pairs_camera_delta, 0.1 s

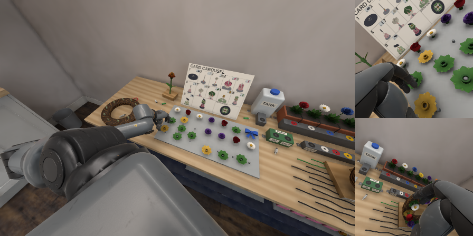R 552 121 197, 0 64 76, 71 -54 46, 96, tips 17 -13 122, 29 106 123, 6 107 125, -18 107 121. L -87 42 735, 0 64 77, -56 64 -53, 63, tips 16 -7 124, 27 -86 125, 6 -86 125, -13 -40 67. Base. Head 45 50. Camera 648, 0 -64 -77

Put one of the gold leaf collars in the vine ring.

R: position x=+0 y=+0 z=+0 thumb thumb_x=+0 thumb_y=+0 thumb_z=+0 | L: position x=+2 y=+3 z=+3 rotation rx=+0.0 ry=+0.7 rz=+0.3 thumb thumb_x=+0 thumb_y=+0 thumb_z=+0 index index_x=+0 index_y=+0 index_z=+0 middle middle_x=+0 middle_y=+0 middle_z=+0 ring ring_x=+0 ring_y=+0 ring_z=+0 | base forward=+0 left=+0 turn_left=+0.0 | head pan=-0.1 tilt=+0.0
